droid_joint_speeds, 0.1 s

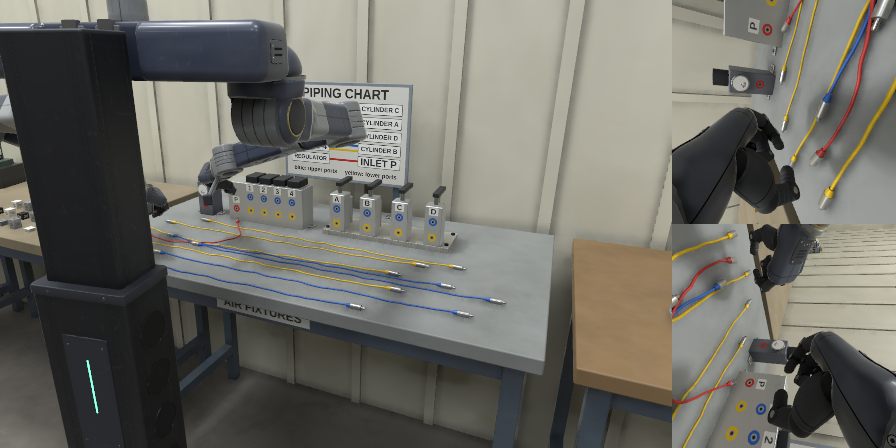R joints 8 79 -110 91 5 -46 36, 539 123 994, 77 -4 -64, 17 98 14, 12, tips 18 28 106, 18 66 108, 6 44 74, -10 40 66, -21 39 60. L joints 69 81 -127 105 6 -47 48, 493 352 903, 25 54 -80, -91 42 0, 12, tips 17 -28 107, 18 -66 108, 7 -44 74, -10 -40 66, -22 -39 60. Torso joints 647. Base. Camera -701 -522 1366, 92 23 -33, 24 -97 0

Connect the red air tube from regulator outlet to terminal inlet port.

[0.05, -0.02, -0.04, -0.19, -0.05, 0.39, -0.07, 0.87, 0.000, 0.000, 0.000, 0.000, 0.000, 0.000, 0.000, 0.000, 0.000, 0.000, 0.000, 0.000, 0.000, 0.000, 0.000, 0.00, 0.00, 0.00, -0.01, 0.00, 0.01, 0.00, 0.88, 0.000, 0.000, 0.000, 0.000, 0.000, 0.000, 0.000, 0.000, 0.000, 0.000, 0.000, 0.000, 0.000, 0.000, 0.000, 0.000, 0.000, 0.000, 0.00]
